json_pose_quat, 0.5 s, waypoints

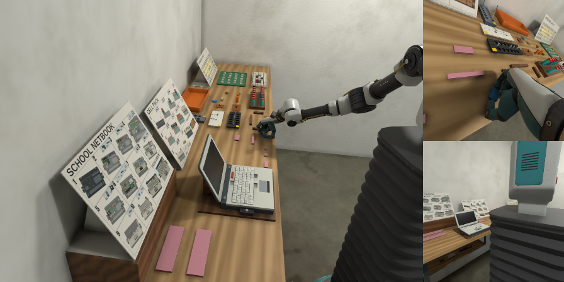R 343 -671 0, 8 6 -99, 55 -83 0, 21, tips 16 22 107, 17 72 107, 7 44 74, -10 40 66, -22 39 60. Base. Camera 813 751 810, -12 -86 -50, -99 11 3
{"arm": {"position": [0.343, -0.671, 0.000], "rotation": [0.017, -0.956, -0.289, -0.049], "gripper": 0.021, "thumb": [0.016, 0.022, 0.107], "index": [0.017, 0.072, 0.107], "middle": [0.007, 0.044, 0.074], "ring": [-0.010, 0.040, 0.066], "little": [-0.022, 0.039, 0.060]}, "base": [0.000, 0.000, 0.000]}

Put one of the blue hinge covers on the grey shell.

{"arm": {"rotation": [0.014, -0.956, -0.287, -0.052], "gripper": 0.012, "thumb": [0.017, 0.027, 0.107], "index": [0.018, 0.063, 0.108], "ring": [-0.010, 0.040, 0.065], "little": [-0.021, 0.039, 0.060]}}
